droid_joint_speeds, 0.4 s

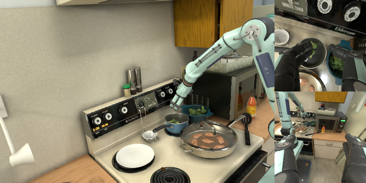R joints 2 4 1 99 17 104 -44, 459 -92 459, -7 94 -35, 100 7 -1, 152, tips 0 -92 177, 15 90 178, -15 90 178. L joints 89 -4 -1 113 3 23 94, 67 817 168, 4 52 -85, 95 25 20, 53, tips 0 38 177, 15 -37 178, -15 -37 178. Torso joints 531. Camera -840 7 688, 57 76 -33, 77 -62 -10

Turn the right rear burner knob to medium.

[0.00, 0.00, 0.00, 0.00, 0.00, 0.00, 0.00, 0.00, 0.000, 0.000, 0.000, 0.000, 0.000, 0.000, 0.000, 0.000, 0.000, -0.34, -0.09, -0.27, 0.22, 0.85, -0.59, -0.24, 0.65, 0.000, 0.000, 0.000, 0.000, 0.000, 0.000, 0.000, 0.000, 0.000, 0.000]
